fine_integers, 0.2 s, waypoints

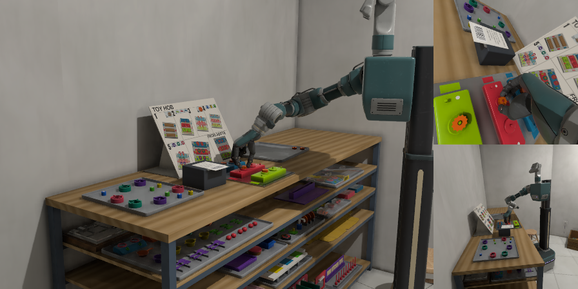R 536 72 46, -1 0 -100, 94 35 -1, 16, tips 15 31 125, 24 62 125, 6 61 125, -10 42 58, -22 41 53. Base. Camera 139 1825 484, 27 -94 -20, -96 -28 0
53604,7234,4583,-17903,-25784,120,1552,1465,3117,12495,2371,6190,12542,601,6149,12517,-975,4188,5759,-2190,4149,5255,0,0,0

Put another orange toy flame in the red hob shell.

53522,7236,4605,-17900,-25786,122,2133,1449,2764,12509,2391,6529,12558,600,6488,12538,-989,4083,5851,-2164,4151,5249,0,1,0
